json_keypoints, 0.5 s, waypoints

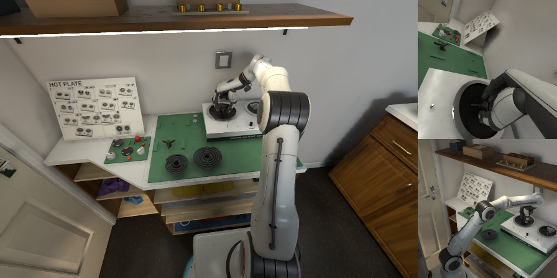R 759 -26 99, 2 3 -100, 51 86 4, 31, tips 21 40 177, 34 93 178, 9 93 178, -14 58 90, -31 57 81. Base. Head -7 46. Camera 22 146 631, 69 -8 -72, -12 -99 0
{"arm": {"points": [756.4, -29.8, 219.1, 746.0, -48.2, 98.2, 772.4, -4.0, 100.2], "thumb": [21.2, 40.2, 176.6], "index": [33.6, 92.9, 178.0], "middle": [9.0, 92.9, 177.8], "ring": [-13.9, 58.0, 90.1], "little": [-31.2, 57.0, 80.6]}, "base": [0.0, 0.0, 0.000], "head": [-0.120, 0.800]}

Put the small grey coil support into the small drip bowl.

{"arm": {"points": [753.1, -23.3, 262.7, 741.7, -40.6, 141.8, 770.2, 2.2, 143.9], "thumb": [20.9, 40.3, 176.6], "index": [33.6, 92.8, 178.0], "middle": [9.1, 93.0, 177.7], "ring": [-13.9, 57.3, 93.3], "little": [-30.2, 56.2, 84.0]}}
